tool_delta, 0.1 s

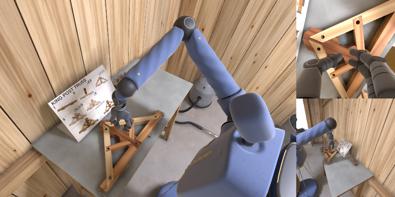R -67 915 582, 3 100 0, 98 -2 -20, 16, tips 0 -20 177, 15 19 178, -15 18 178. Base. Camera 1024, 7 74 66, 100 -10 0

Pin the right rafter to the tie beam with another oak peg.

R565495501500501500501t500500500i500500500m500499500 B500500500
